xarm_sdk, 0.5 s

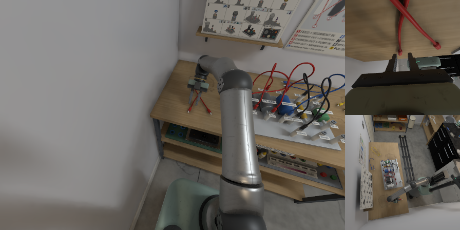R 533 225 838, -68 3 -74, -4 -100 -1, 30. Base. Camera 2 173 1422, 56 19 -80, 32 -95 0
arm.set_servo_cartesian([533.3, 225.1, 838.4, -179.4, 42.6, -1.7])
arm.set_gripper_position(229)
base.move(0.0, 0.0, 0.0)

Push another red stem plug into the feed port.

arm.set_servo_cartesian([534.7, 173.1, 853.5, -179.8, 36.6, 27.3])
base.move(-0.1, -0.2, 0.0)
